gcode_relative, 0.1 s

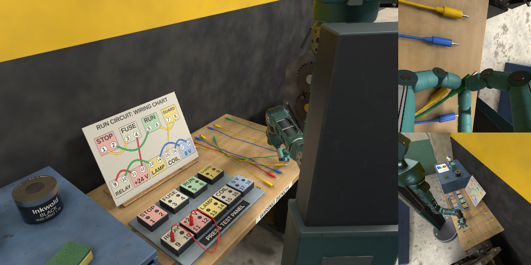R 409 -24 42, -1 -50 -87, -87 -42 25, 10, tips 0 -14 135, 9 5 134, -13 7 136. Base. Camera -655 310 757, 87 3 -48, 1 -100 -4

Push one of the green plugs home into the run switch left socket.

G91 G1 X4.6 Y-6.7 Z10.0 A0.0 B0.0 C1.0 S0.0
M100 (middle) 1.0 0.0 0.0
